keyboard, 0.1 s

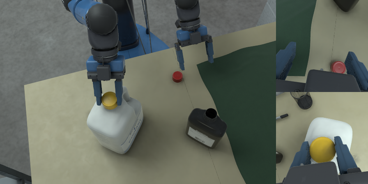R -139 736 330, -2 79 -62, -100 0 3, 46. L 134 899 535, 16 74 -65, -97 0 -24, 94. Camera 1006, -7 90 43, 100 8 0

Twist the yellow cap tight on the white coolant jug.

R> e1 x10
